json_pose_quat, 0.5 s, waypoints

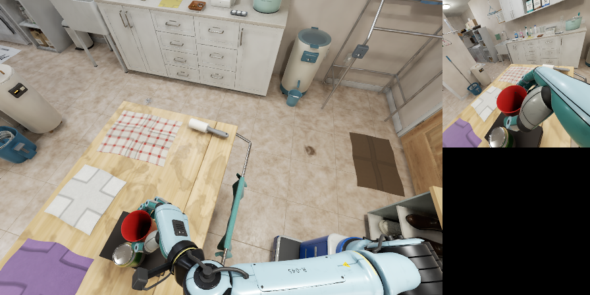R 79 872 291, -19 74 -64, 97 25 0, 61, tips 17 15 148, 25 94 149, 5 93 149, -15 87 145, -33 90 130. Camera 56 651 817, 51 14 -85, 27 -96 1
{"arm": {"position": [0.079, 0.872, 0.291], "rotation": [0.334, -0.553, -0.718, -0.258], "gripper": 0.061, "thumb": [0.017, 0.015, 0.148], "index": [0.025, 0.094, 0.149], "middle": [0.005, 0.093, 0.149], "ring": [-0.015, 0.087, 0.145], "little": [-0.033, 0.090, 0.130]}}

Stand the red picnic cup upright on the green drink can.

{"arm": {"position": [0.022, 0.919, 0.289], "gripper": 0.046, "thumb": [0.018, 0.027, 0.147], "index": [0.025, 0.087, 0.149], "middle": [0.005, 0.089, 0.148], "ring": [-0.015, 0.088, 0.145], "little": [-0.033, 0.091, 0.130]}}
